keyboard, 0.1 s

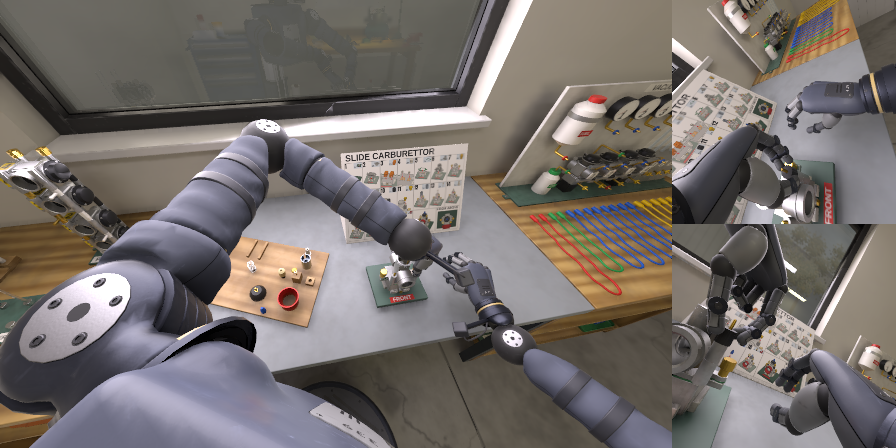R 317 559 331, -16 70 70, 5 -70 71, 23, tips 15 28 124, 24 66 125, 6 66 126, -10 40 66, -21 39 60. L 214 503 302, 0 100 -1, -72 0 -69, 16, tips 20 -31 124, 23 -63 125, 6 -61 124, -9 -40 59, -22 -40 53. Base. Head 32 48. Camera 631, 0 74 67, 100 0 0

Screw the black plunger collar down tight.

L> q7 ring 0 0 1
